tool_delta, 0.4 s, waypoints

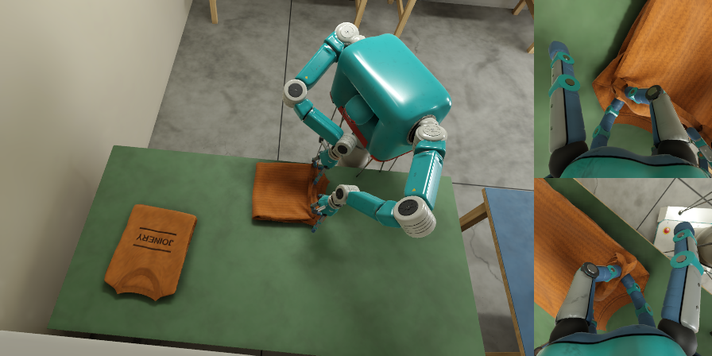R 274 1297 748, -37 93 4, 90 37 -24, 3, tips 0 -11 120, 82 0 119, 0 5 122, -85 0 117. L 251 1294 527, -38 93 3, -89 -37 25, 4, tips 0 11 121, 85 0 117, 0 -6 122, -81 0 119. Base. Camera 1353, 3 88 47, 100 -3 0

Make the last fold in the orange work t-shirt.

R500500500500500500551t500479503i514500490m500528501r490500492 L500500500500500500550t500521501i511500491m500473501r484500490 B500500500
